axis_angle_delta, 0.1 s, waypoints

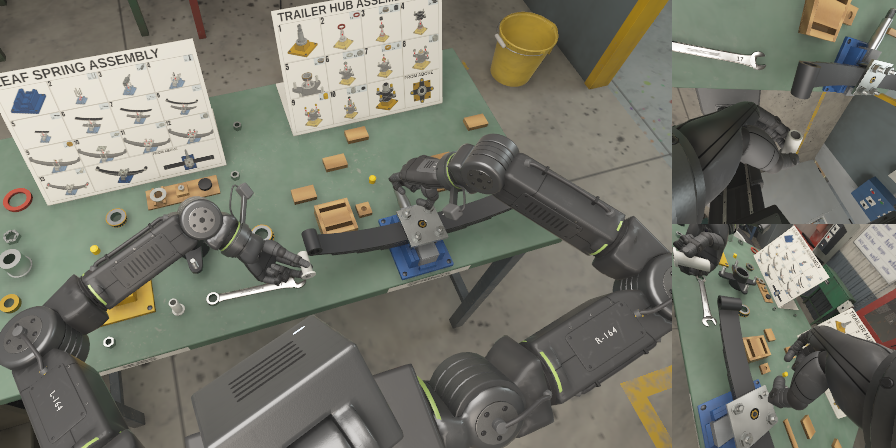R 438 -290 235, 0 1 -100, 81 58 0, 13, tips 14 21 90, 14 58 92, 6 36 62, -8 34 55, -18 33 50. L 380 -67 196, -61 -79 3, 0 4 100, 13, tips 13 -24 105, 20 -49 106, 6 -51 105, -8 -35 50, -18 -34 46. Base. Camera 38 8 988, 45 -17 -88, -30 -95 3

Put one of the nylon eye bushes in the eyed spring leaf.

right position: -1.8 2.4 0.1; rotation: 0.00 0.00 1.00 14.9; gripper: 1.4; thumb: 0.0 0.0 0.0; index: 0.0 0.0 0.0; middle: 0.0 0.0 -0.1; ring: 0.0 0.0 0.0; little: 0.0 0.0 0.0
left position: 0.8 -2.6 -4.6; rotation: -0.23 -0.51 0.83 0.5; gripper: 0.0; thumb: 0.1 -0.7 -0.2; index: -0.1 0.3 -0.2; middle: 0.0 0.3 -0.1; ring: 0.0 0.0 0.0; little: 0.0 0.0 0.0
base: 0.0 0.0 0.0
